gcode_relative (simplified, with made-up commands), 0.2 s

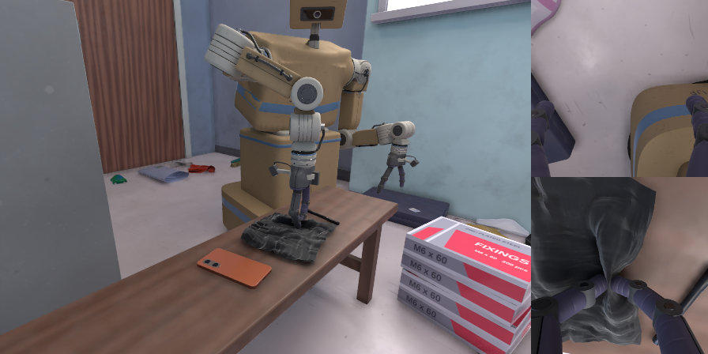R 486 -319 334, 0 0 -100, -50 87 0, 0, tips 0 -19 144, 0 -2 144. L 341 280 272, -6 0 -100, 0 -100 0, 126, tips 0 75 146, 0 -74 147. Camera 980 -738 646, -81 51 -29, 53 85 1

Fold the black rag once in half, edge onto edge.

T1 G91 G1 X0.0 Y0.0 Z0.0 A0.0 B0.0 C0.0 S0.0
T1 M100 (thumb) 0.0 -0.1 1.1
